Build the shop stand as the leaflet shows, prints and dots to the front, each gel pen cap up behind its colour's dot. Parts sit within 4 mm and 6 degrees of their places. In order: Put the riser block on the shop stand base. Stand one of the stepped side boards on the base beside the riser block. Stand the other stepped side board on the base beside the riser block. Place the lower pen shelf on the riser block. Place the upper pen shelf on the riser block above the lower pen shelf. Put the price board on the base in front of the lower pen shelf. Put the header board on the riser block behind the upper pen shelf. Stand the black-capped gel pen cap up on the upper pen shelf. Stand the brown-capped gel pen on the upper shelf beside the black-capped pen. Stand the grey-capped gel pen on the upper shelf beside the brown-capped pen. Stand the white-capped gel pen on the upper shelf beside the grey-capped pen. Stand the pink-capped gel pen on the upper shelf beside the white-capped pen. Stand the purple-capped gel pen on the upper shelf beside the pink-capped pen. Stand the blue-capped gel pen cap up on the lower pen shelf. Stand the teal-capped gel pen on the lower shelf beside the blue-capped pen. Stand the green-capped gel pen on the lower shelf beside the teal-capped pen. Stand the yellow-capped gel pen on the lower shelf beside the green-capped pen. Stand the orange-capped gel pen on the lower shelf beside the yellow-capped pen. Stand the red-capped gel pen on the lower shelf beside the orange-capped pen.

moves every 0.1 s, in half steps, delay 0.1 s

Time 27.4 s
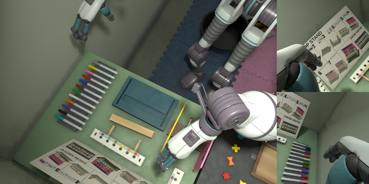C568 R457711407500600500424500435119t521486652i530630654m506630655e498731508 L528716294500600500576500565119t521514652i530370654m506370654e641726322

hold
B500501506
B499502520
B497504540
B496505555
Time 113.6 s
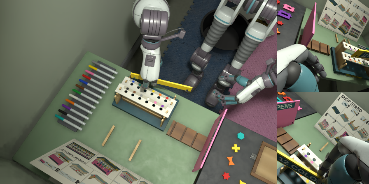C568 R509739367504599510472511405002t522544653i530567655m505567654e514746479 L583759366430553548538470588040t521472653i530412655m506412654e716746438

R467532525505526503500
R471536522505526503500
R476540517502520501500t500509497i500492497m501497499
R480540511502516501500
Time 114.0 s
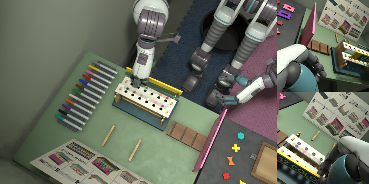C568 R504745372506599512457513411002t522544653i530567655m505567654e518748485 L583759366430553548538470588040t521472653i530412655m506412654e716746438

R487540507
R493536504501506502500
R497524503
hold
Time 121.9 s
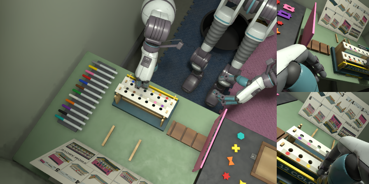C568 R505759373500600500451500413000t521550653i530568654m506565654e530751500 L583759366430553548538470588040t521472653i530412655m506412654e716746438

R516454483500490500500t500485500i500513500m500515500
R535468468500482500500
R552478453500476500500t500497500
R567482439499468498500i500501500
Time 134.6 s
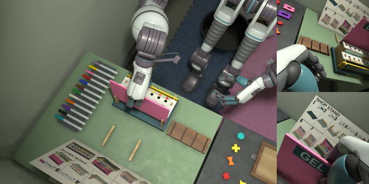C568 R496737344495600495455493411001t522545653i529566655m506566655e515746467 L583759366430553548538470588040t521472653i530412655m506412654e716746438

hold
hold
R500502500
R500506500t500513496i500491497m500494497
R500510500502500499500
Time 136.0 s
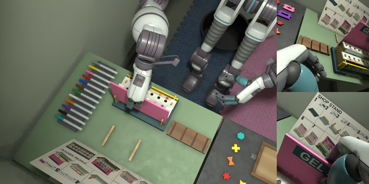C568 R496742344495600495455494411001t522545653i529566655m506566655e516747468 L583759366430553548538470588040t521472653i530412655m506412654e716746438

Rt500502500i500499500m500499500 L466476459511514493500
Rt500499500i500501500m500501500 L455462440513518493500
R499502498 L458460437512518497500
Rt500499500i500501500m500501500 L475458447505516505500
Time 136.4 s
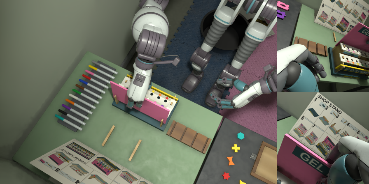C568 R496742344495600495455494411003t522543654i530567655m505566655e516747468 L578755360436552556543464583040t521472653i530412655m506412654e710751421

Ri500501500m500501500 L494462462499510511500e488502447
Rt500497500i500504500m500504500 L507470480495504514500
R501496502t500493499i500509499m500509499 L510482489493502512500
R500488500t500492500i500510500m500511500 L507492496496500507500
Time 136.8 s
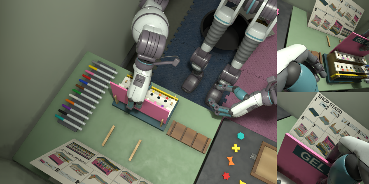C568 R496742344495600496455494411007t521542653i530569655m505568655e516747468 L575747351437548562551465579040t521472653i530412655m506412654e706752408

R499476498t500495500m500508500
R499460498t500499500i500503500
R500448500t500502500
R500440500
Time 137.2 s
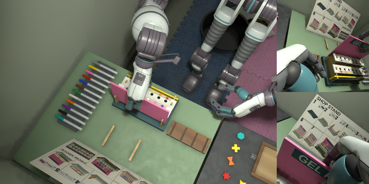C568 R496738344495600495455494411024t521535653i530579655m505579655e515746466 L576746351436547561552468579040t521472653i530412655m506412654e708752409

R498440501
R490448501501498498500
R475458500505496495500
R453474502510492489500
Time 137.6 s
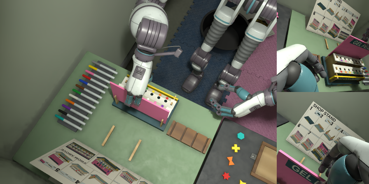C568 R496726344495600495455494411022t521537653i530579654m505579655e511743460 L576746351436547561552468579040t521472653i530412655m506412654e708752409

R433486503512490484500
R412492503514488482500
R397496501513486480500
R391510496507490481500
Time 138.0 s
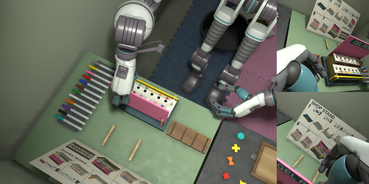C568 R484722345505600503461505408022t521537653i530579654m505579655e502737456 L576746351436547561552468579040t521472653i530412655m506412654e708752409

R392530491500496484500
R403550484489502490500
R411560478482508496500
R421574475475512500500
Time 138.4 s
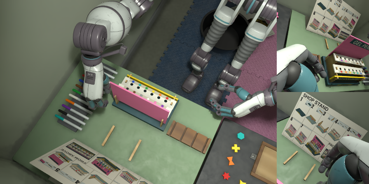C568 R463727343516599505467510406022t521537653i530579654m505579655e496731455 L576746351436547561552468579040t521472653i530412655m506412654e708752409

R427580474471516501500
R433586472470518504500
R437586471469520506500
R441584472469520506500
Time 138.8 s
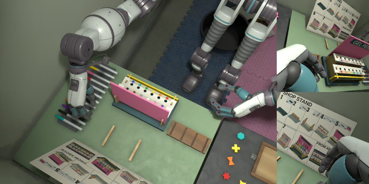C568 R448742337517598486458495409022t521537653i530579654m505579655e502736458 L576746351436547561552468579040t521472653i530412655m506412654e708752409

R448584475470518506500
R461572477474514503500
R476568481478512502500
R490558486482510501500e540524496
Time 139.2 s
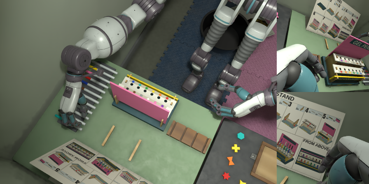C568 R437758331513593467449477417022t521537653i530579654m505579655e509742459 L576746351436547561552468579040t521472653i530412655m506412654e708752409

R501556489485508500500
R508548492487506497500
R508540492489504497500
R507524496
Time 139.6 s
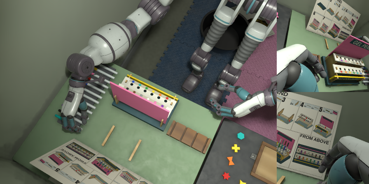C568 R436769328512589456444469423022t521537653i530579654m505579655e516746458 L576746351436547561552468579040t521472653i530412655m506412654e708752409

hold
R500500500
hold
hold
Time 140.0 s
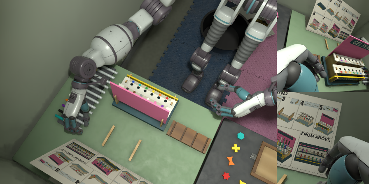C568 R437772328512588454443468424022t521537653i530579654m505579655e518747458 L576746351436547561552468579040t521472653i530412655m506412654e707752409

hold
R503512497
R507524496
R503528497
R494520502
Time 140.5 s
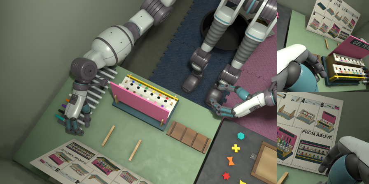C568 R438775327512588454443468424022t521537653i530579654m505579655e518747458 L576746351436547561552468579040t521472653i530412655m506412654e708752409

R482510509
R471506516
R464500520
R462500522
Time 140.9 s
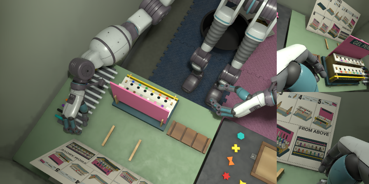C568 R433777329512588454443468424022t521537653i530579654m505579655e517746458 L576746351436547561552468579040t521472653i530412655m506412654e708752409

R468500519
R473500515
R482498509
R489492505
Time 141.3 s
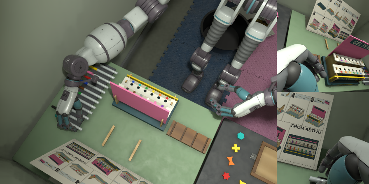C568 R427777333512588454443468424022t521537653i530579654m505579655e513744460 L576746351436547561552468579040t521472653i530412655m506412654e708752409

R491482505501500502500
R486474510503500503500
R477476514509500504500
R470486520518498506500
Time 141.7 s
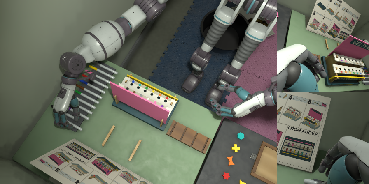C568 R425773334511588455444468424022t521537653i530579654m505579655e511743460 L576746351436547561552468579040t521472653i530412655m506412654e708752409

R462498527525496510500
R455504533530496513500
R451506534533498514500
R449504534535498514500
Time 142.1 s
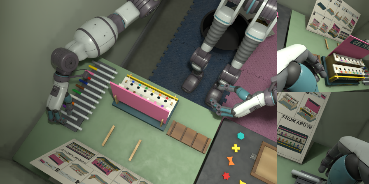C568 R416773341506596471447479418022t521537653i530579654m505579655e504738461 L576746351436547561552468579040t521472653i530412655m506412654e708752409

R451506534535496514500
R452504531532496512500e465470486
R460508527526498512500e476476486
R470512520521498509500
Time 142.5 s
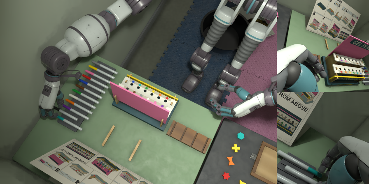C568 R407774348498600491450492414022t521537653i530579654m505579655e495731460 L576746351436547561552468579040t521472653i530412655m506412654e707752409

R479516514514498507500
R488524509509500504500
R495528505
R498522501
